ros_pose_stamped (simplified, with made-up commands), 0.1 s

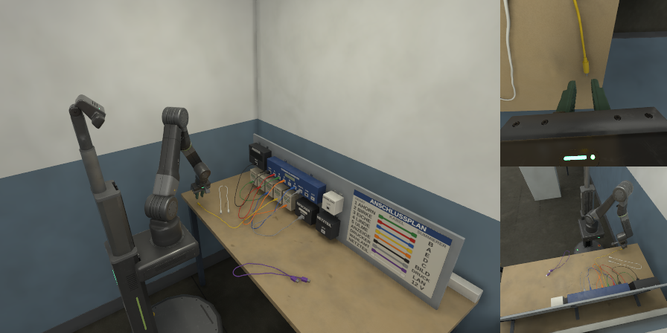R 368 269 70, -1 37 -93, -100 -4 0, 24. Base. Camera -244 -1195 1053, 50 74 -45, 82 -57 -3
pose: {position: {x: 0.3680, y: 0.2695, z: 0.0701}, orientation: {x: -0.707, y: 0.681, z: 0.136, w: 0.134}}
gripper: {position: 0.0237}
base: {forward: 0.0000, left: 0.0000, turn_left: 0.000}

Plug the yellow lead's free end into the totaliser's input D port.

pose: {position: {x: 0.3671, y: 0.2693, z: 0.0659}, orientation: {x: -0.707, y: 0.681, z: 0.137, w: 0.132}}
base: {forward: 0.0002, left: 0.0000, turn_left: 0.000}
